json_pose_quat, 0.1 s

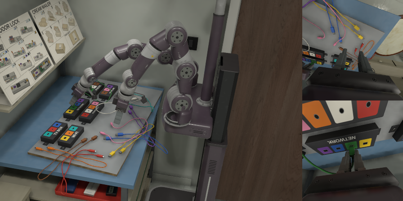R 672 -4 83, 51 -3 -86, 8 100 2, 15. L 332 262 203, 24 2 -97, -9 100 0, 36. Base. Camera -18 1512 1074, 14 -85 -51, -98 -19 6
{"right": {"position": [0.672, -0.004, 0.083], "rotation": [0.266, 0.043, 0.963, -0.004], "gripper": 0.015}, "left": {"position": [0.332, 0.262, 0.203], "rotation": [0.122, -0.046, 0.991, 0.004], "gripper": 0.036}, "base": [0.000, 0.000, 0.000]}

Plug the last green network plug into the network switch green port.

{"right": {"position": [0.673, -0.005, 0.080], "rotation": [0.263, 0.042, 0.964, -0.007], "gripper": 0.005}}
